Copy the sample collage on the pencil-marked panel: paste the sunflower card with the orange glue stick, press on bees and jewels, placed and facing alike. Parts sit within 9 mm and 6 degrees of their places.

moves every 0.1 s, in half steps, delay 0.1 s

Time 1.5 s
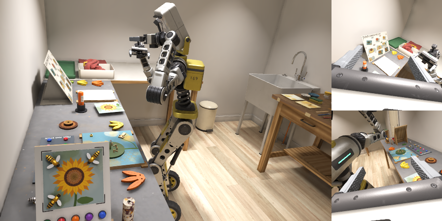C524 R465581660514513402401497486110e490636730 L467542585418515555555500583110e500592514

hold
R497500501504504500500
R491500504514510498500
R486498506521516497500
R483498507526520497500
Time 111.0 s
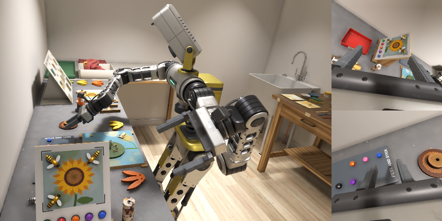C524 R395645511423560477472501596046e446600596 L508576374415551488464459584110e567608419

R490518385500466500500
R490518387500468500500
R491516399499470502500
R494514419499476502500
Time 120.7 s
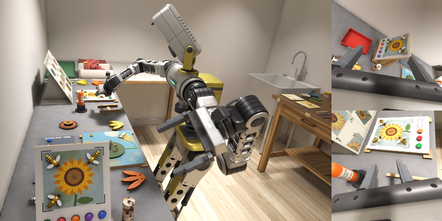C524 R410639615447560560574498567045e469593648 L508576374415551488464459584110e567608419

R493500382500462498500
R495500382498462499500
R495502382498462499500
R495504382500462500500
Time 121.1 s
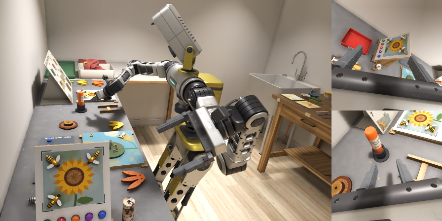C524 R409639589433562542552498585045e460595638 L508576374415551488464459584110e567608419

R497506380500462500500
R497506380500462498500
R497506380498462499500
R499508381498462499500e475500438
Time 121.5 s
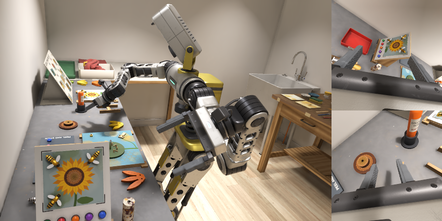C524 R408640563425562522526498597045e453598624 L508576374415551488464459584110e567608419

R499510381500462498500
R499510381500462498500
R501510381498462499500
R501512381498462499500
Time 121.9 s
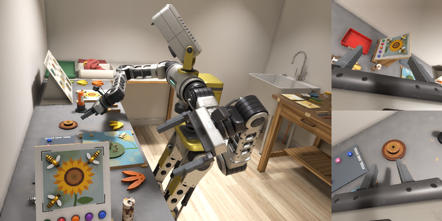C524 R408642537423563500498498600045e448598610 L508576374415551488464459584110e567608419

R501514381498462500500
R501514381500462500500
R503516382500462498500
R503516382498462499500
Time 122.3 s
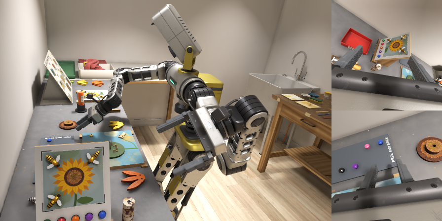C524 R408645511426564478470498595045e446600596 L508576374415551488464459584110e567608419

R502518385498462499500
R503518399500466498500
R503514417500472498500
R501508452498484499500
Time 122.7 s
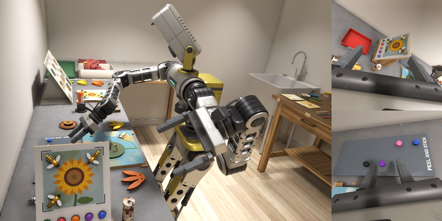C524 R409649488435564460447499585045e447600582 L508576374415551488464459584110e567608419

hold
hold
R499500502500500500500
R498504500500500500491
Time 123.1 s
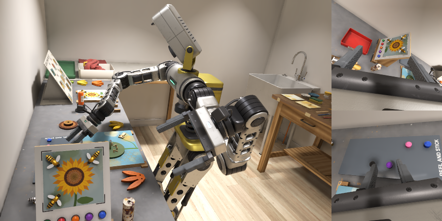C524 R409649484437564456443500582045e448601579 L508576374415551488464459584110e567608419

R484520493
R474538487
R476542487
R486536491
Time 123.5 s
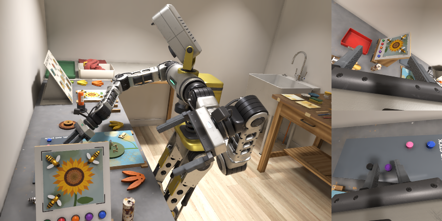C524 R405655482437564456443500582036e449603576 L508576374415551488464459584110e567608419

R493518497
R498506500
hold
R500500500500500500464
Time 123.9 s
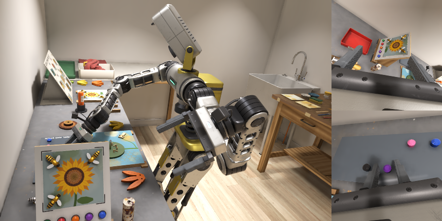C524 R404658481437564456443500582036e451605574 L508576374415551488464459584110e567608419

hold
hold
hold
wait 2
R500470508500502500500
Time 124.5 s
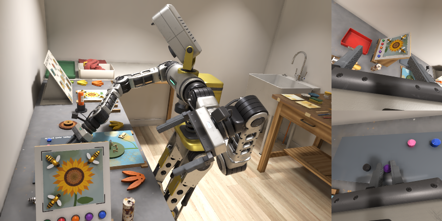C524 R404658481437564456443500582019e451605574 L508576374415551488464459584110e567608419

R500440525500506500500
R499438558502518500500
R497456591502528500500
R497470610500532500500
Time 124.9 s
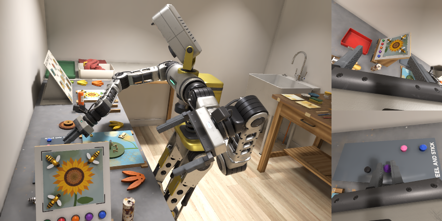C524 R404649487435564460448500585019e448600580 L508576374415551488464459584110e567608419

R498480615500534500500e492488572
R499486617500536500500e496486569
R497488618500536500500e501494566
R497488618500536500500e505496567
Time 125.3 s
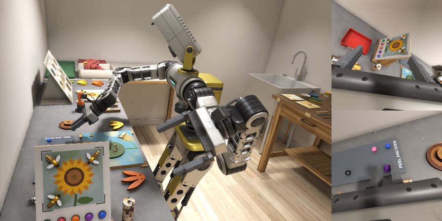C524 R404643511427564477470500595019e446598595 L508576374415551488464459584110e567608419

R499490617502536500500
R501490619502536500500
R501492619500536500500
R501492619500536500500
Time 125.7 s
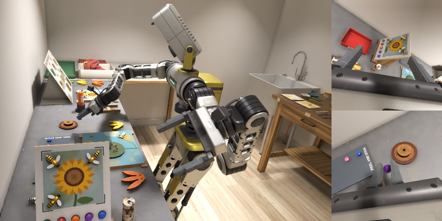C524 R403641537423564497496500600019e448597610 L508576374415551488464459584110e567608419

R501492619500536500500
R501494617502536500500
R503494616502536500500
R503494616500536500500
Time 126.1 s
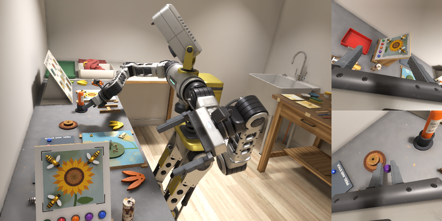C524 R404639562425564517522500598019e452596624 L508576374415551488464459584110e567608419

R502496616500536500500
R504498616500534500500
R504498616500534500500e537484553
R504500616500536500500e536482547
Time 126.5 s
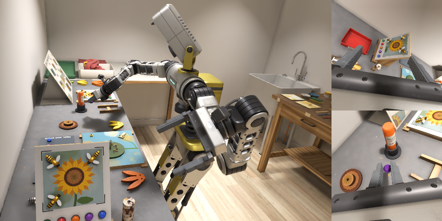C524 R404638587432564536547500588019e460594637 L508576374415551488464459584110e567608419

R504502616500536500500
R504504616502536500500
R506506616500534500500
R506508614500534500500
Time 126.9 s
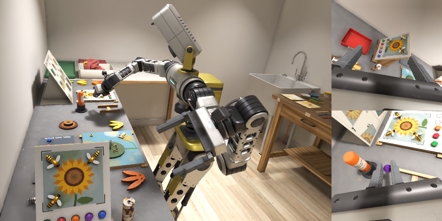C524 R406638613444564552568500573019e468591648 L508576374415551488464459584110e567608419

R506510614500534500500
R508512613500534500500
R507512611500534500500
R507512611500536500500
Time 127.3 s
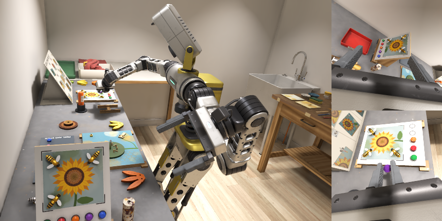C524 R407640638459564565585500553019e476589654 L508576374415551488464459584110e567608419

R507512611500536500500
R507512611500534500500
R507514609500532500500
R506518603500532500500
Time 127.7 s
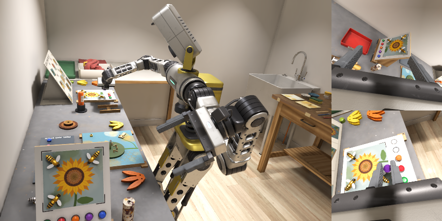C524 R409643662478564573596500529019e481589657 L508576374415551488464459584110e567608419

R507524591500528500500
R505536556502518500500
R502546524e483506490
R499544504500502500500e488504491
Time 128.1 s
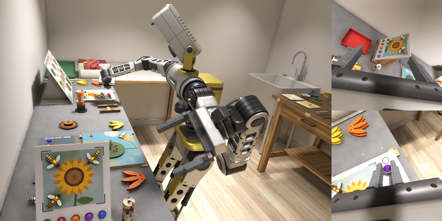C524 R410649681493564576600500509019e480590657 L508576374415551488464459584110e567608419

R498532499e490508492
R500518498e497508497
R500506498500498500510
R500502500500500500507
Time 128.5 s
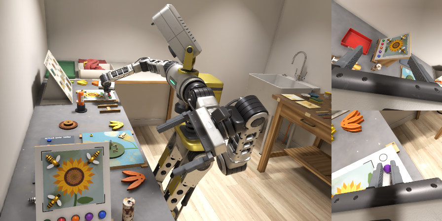C524 R410656681494564577600500508019e478592655 L508576374415551488464459584110e567608419

R500502500500500500500
hold
R500496500
R500482500
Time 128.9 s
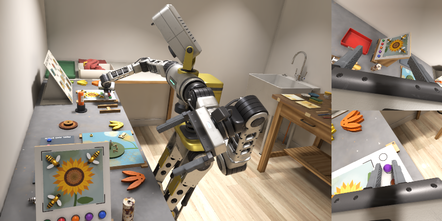C524 R410656681494564576600500508026e478592655 L508576374415551488464459584110e567608419

R500470500
R500478500
R500492498
R500498498
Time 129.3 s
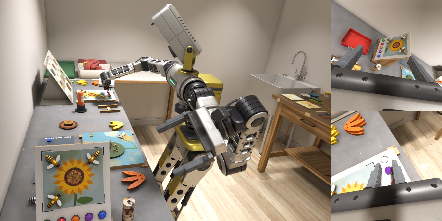C524 R410652681493564576600500509026e479590656 L508576374415551488464459584110e567608419

hold
hold
R500500502500500500475
hold
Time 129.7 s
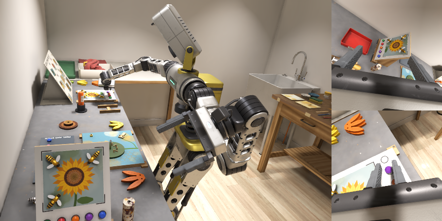C524 R410651681493564576600500509026e479590656 L508576374415551488464459584110e567608419

hold
hold
hold
hold
R502514500
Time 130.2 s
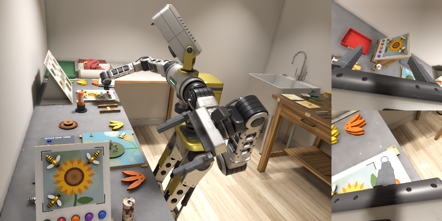C524 R410651681493564576600500509000e479590656 L508576374415551488464459584110e567608419

R502528500
R500522500
R501514498
hold
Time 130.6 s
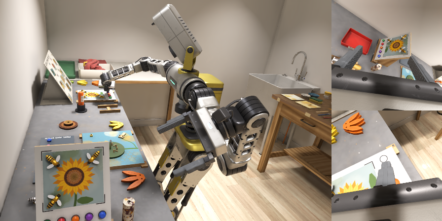C524 R410653681493563577600501508000e478591655 L509577374415551488464459584110e567608419

hold
R501482496
R501452485498496499540
R499442453498484500540
R503458415500474500540
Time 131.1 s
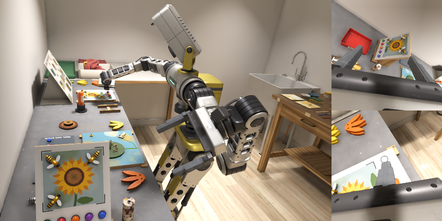C524 R410649680493564577600500510000e480590657 L508576374415551488464459584110e567608419

R500476395500468502516
R499488391500466502500
R501494389502466501500
R498498387500468500500
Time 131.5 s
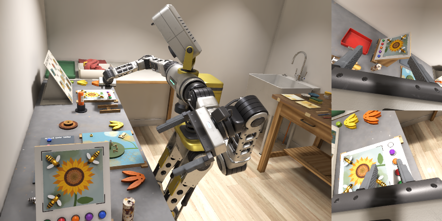C524 R410643659475564573595501532046e482588658 L508576374415551488464459584110e567608419

R496498388500468500500e474504484
R495498388500466502500e468502479
R490498387500466502500e463510472
R490502387500466500500
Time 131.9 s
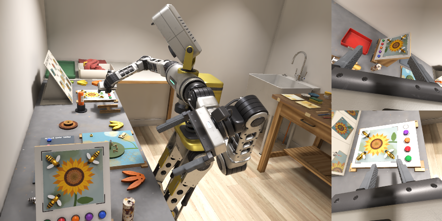C524 R410642635457563565584502554046e476589654 L508576374415551488464459584110e567608419

R488502388502466500500
R488502388502466501500
R486502386500466502500
R484502387500466502500
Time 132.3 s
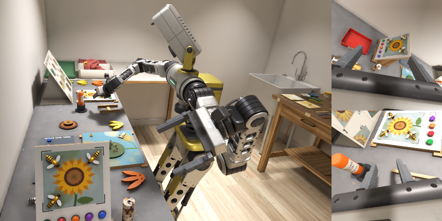C524 R407642610442562553568501574046e467593646 L508576374415551488464459584110e567608419

R482504387500468502500
R482506387500468500500e458506442
R480504386500466500500
R478504386500466502500
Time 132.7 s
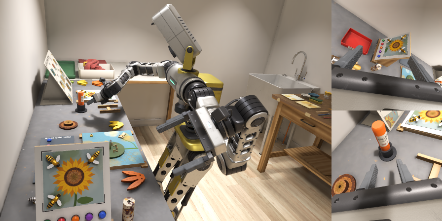C524 R404643586430561537548501588046e458596635 L508576374415551488464459584110e567608419

R478506388500466502500
R478508388500466500500
R476508387500466500500
R474508387500466502500
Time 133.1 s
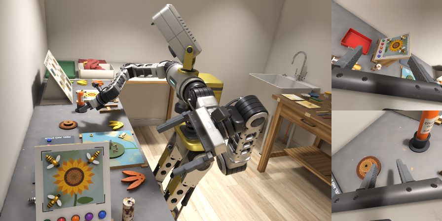C524 R399644561423561519524501597046e452598621 L508576374415551488464459584110e567608419

R474508389499468502500
R472510389499468502500
R472510389500468502500
R470510390500466502500
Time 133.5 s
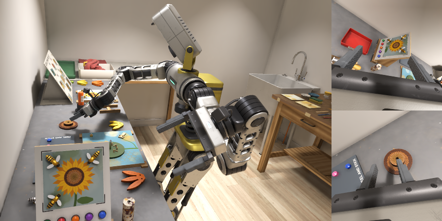C524 R393646537420560499500501600046e448600607 L508576374415551488464459584110e567608419

R468510390500466500500
R469510394500468500500e496494429
R474510405500472502500
R478508423499478502500
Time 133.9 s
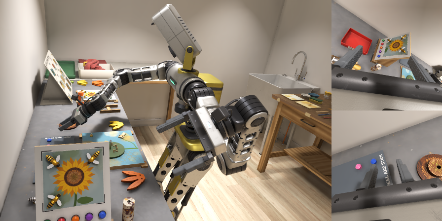C524 R387649513422559481476500597046e446600592 L508576374415551488464459584110e567608419

R486506456498486500500
hold
R499500502500500500500
hold
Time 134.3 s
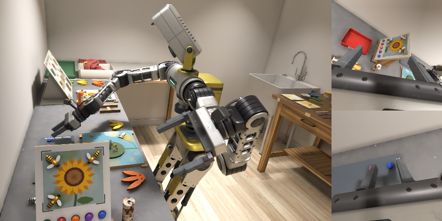C524 R383650502424559472465500594046e447600584 L508576374415551488464459584110e567608419

R498502500500500500490
R483518498
R470534495
R472540494
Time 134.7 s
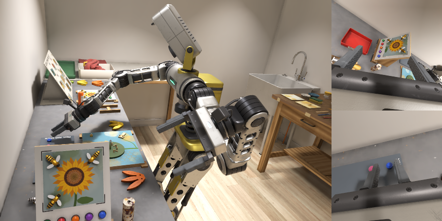C524 R382651502424559472465500594036e447601583 L508576374415551488464459584110e567608419

R483534496
R491520498
hold
hold
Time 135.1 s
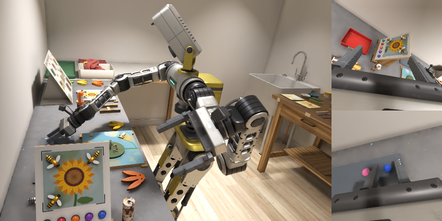C524 R378658501424559472465500594036e449604579 L508576374415551488464459584110e567608419

R500500502500502500464
hold
hold
hold
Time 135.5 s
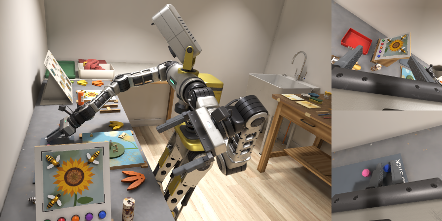C524 R378658501424559473466500594019e449604579 L508576374415551488464459584110e567608419

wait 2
R502468510
R507440523500504498500
R516440558500514498500
R527462590500522500500
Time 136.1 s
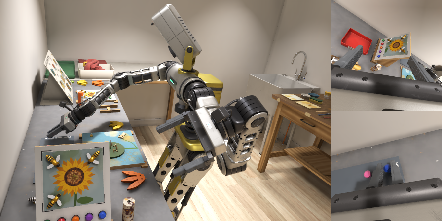C524 R378652504424559473467500594019e447601583 L508576374415551488464459584110e567608419

R532478610500526500500
R533486614500528500500
R533490614500528500500
R533492614500528500500
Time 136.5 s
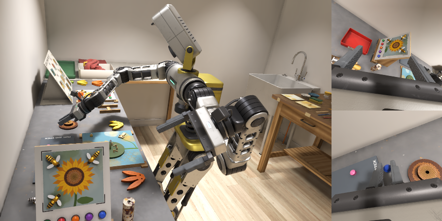C524 R385645525420559487484500599019e446598601 L508576374415551488464459584110e567608419

R531494614502528500500e515490573
R531494614502528500500e518490570
R529494616500528500500e523490571
R529496616500528500500
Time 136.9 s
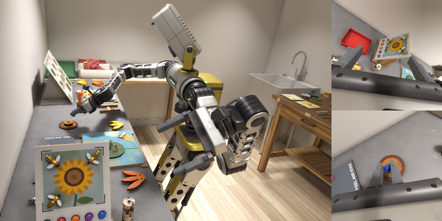C524 R392643549419559503504500600019e450597617 L508576374415551488464459584110e567608419

R527496617500530500500
R527496617502530500500
R525496617502528500500
R523496618500528500500
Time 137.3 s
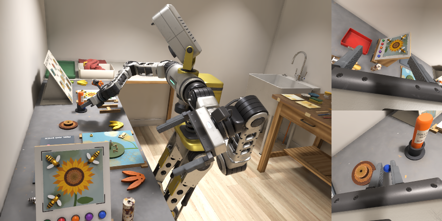C524 R398642574422559520525500597019e456595632 L508576374415551488464459584110e567608419

R521498618500528500500
R521498616500528500500
R519500615500528500500
R517500615500530500500
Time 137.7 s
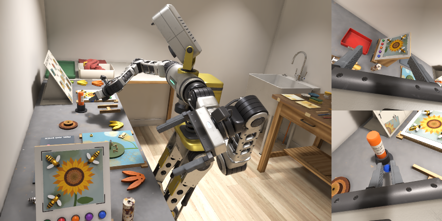C524 R403641600427559535544500590019e467593646 L508576374415551488464459584110e567608419

R515502616501530498500
R513502616501528498500
R509504617500528500500
R505504618500528500500
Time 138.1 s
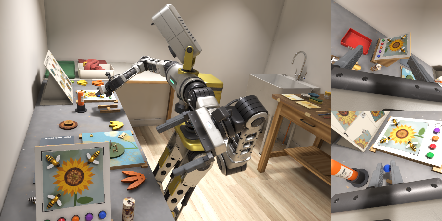C524 R406642625437559550562500578019e478589656 L508576374415551488464459584110e567608419

R501506617500528500500
R500508615500528500500
R500508615500528500500
R498506615500528500500
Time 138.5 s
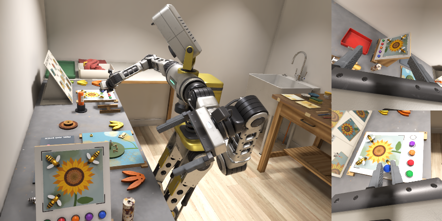C524 R407643650449559562578500563019e486587660 L508576374415551488464459584110e567608419

R498508613500528500500
R500510613500528500500
R501512609500526500500
R500518597502524501500e486502495
